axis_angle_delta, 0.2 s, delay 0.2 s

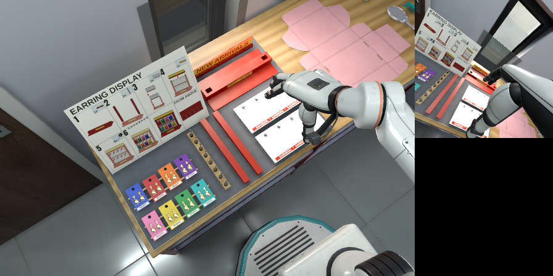R 535 -26 333, 0 0 -100, 100 0 0, 136, tips 21 -16 175, 34 148 177, 9 149 178, -15 57 97, -31 54 92. Base. Camera 340 356 1096, 31 -19 -93, -52 -86 0

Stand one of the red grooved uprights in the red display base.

position: 0.2 0.2 -0.6; rotation: 0.30 0.53 -0.79 2.5; gripper: 12.6; thumb: 0.0 1.1 0.2; index: 0.0 -1.2 0.1; middle: 0.0 -1.2 0.0; ring: 0.1 0.1 -0.3; little: 0.1 0.1 -0.7
